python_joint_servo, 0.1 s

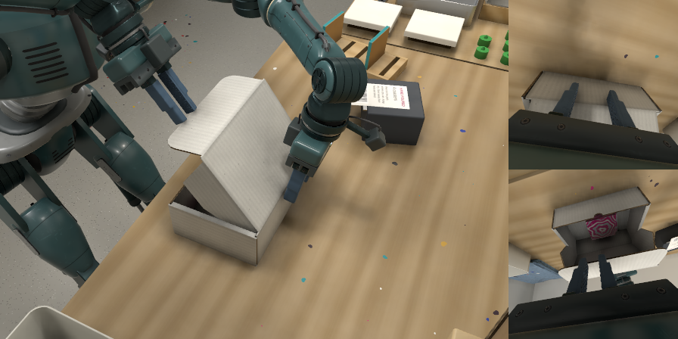R joints 145 20 -114 128 -87 64 101, 388 -37 198, 60 4 -80, -7 100 0, 19. L joints 96 4 -99 45 113 -90 45, 565 23 70, -17 -15 -97, 9 -99 13, 50. Torso joints 294. Base. Camera 776 -486 660, -35 61 -71, 87 50 0
right.servo_j([2.525, 0.350, -1.981, 2.231, -1.520, 1.117, 1.755])
right.gripper.move(0.019)
left.servo_j([1.675, 0.075, -1.728, 0.790, 1.973, -1.576, 0.782])
left.gripper.move(0.050)
torso.move(0.294)
base.move(0.000, 0.000, 0.000)

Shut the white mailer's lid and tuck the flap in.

right.servo_j([2.497, 0.311, -2.030, 2.273, -1.663, 1.089, 1.871])
right.gripper.move(0.020)
left.servo_j([1.694, 0.067, -1.712, 0.773, 1.984, -1.612, 0.787])
